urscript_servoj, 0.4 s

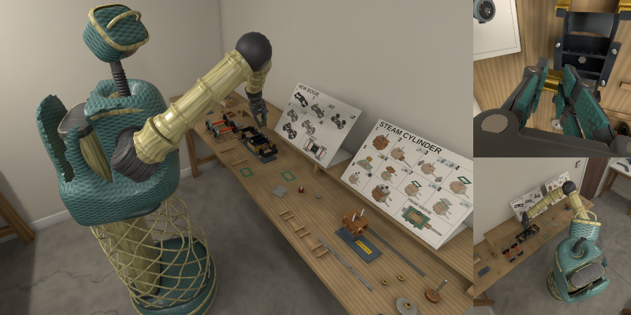R joints 127 -2 53 103 -71 -40 -1, 664 245 173, 25 18 -95, -97 -1 -26, 20. Torso joints 725. Base. Camera 266 -975 883, 16 79 -60, 97 -22 -4
servoj([2.2232, -0.0336, 0.9246, 1.7892, -1.2408, -0.6996, -0.0137])
rq_move(209)
set_torso([0.725])
set_base([0.000, 0.000, 0.0000])

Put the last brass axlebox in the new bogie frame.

servoj([2.0685, -0.1584, 1.0496, 1.5001, -1.0250, -1.0196, -0.3688])
rq_move(254)
set_base([0.000, 0.000, -0.0001])
